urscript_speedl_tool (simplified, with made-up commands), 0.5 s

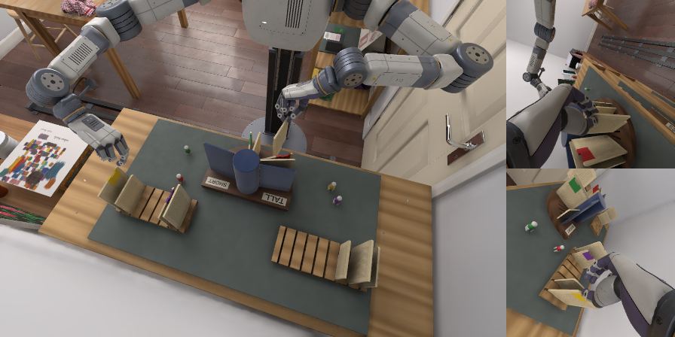R -397 611 341, -8 93 -37, 96 -2 -28, 16, tips 14 31 124, 24 62 125, 7 62 125, -10 40 66, -21 40 59. L 99 606 479, -24 90 -36, 88 4 -48, 0, tips 15 -39 124, 24 -53 125, 7 -54 125, -10 -42 56, -22 -41 51. Base. Camera 1678, -1 89 45, 100 1 0

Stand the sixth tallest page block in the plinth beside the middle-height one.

right: speedl(in_tool([-0.007, -0.010, 0.010, 0.01, 0.00, -0.01]), a=5)
right: rq_move(212)
right: set_thumb([0.000, 0.000, 0.000])
right: set_index([0.000, 0.000, 0.000])
right: set_middle([0.000, 0.000, 0.000])
right: set_ring([0.000, 0.000, 0.000])
right: set_little([0.000, 0.000, 0.000])
left: speedl(in_tool([-0.021, -0.044, 0.035, 0.02, 0.00, 0.04]), a=5)
left: rq_move(255)
left: set_thumb([0.000, 0.000, 0.000])
left: set_index([0.000, 0.000, 0.000])
left: set_middle([0.000, 0.000, 0.000])
left: set_ring([0.000, 0.000, 0.000])
left: set_little([0.000, 0.000, 0.000])
set_base([0.000, 0.000, 0.000])
